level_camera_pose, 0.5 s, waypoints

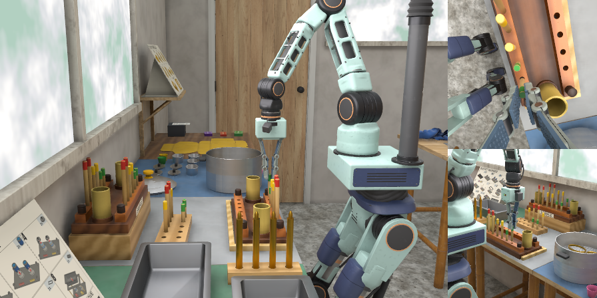R 152 396 1455, 0 100 0, -100 0 -3, 11. Base. Camera 541, 0 21 98, 100 0 0
R538599614500600500400500497011 B500500500

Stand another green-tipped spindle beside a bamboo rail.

R538608614500600500400500497000
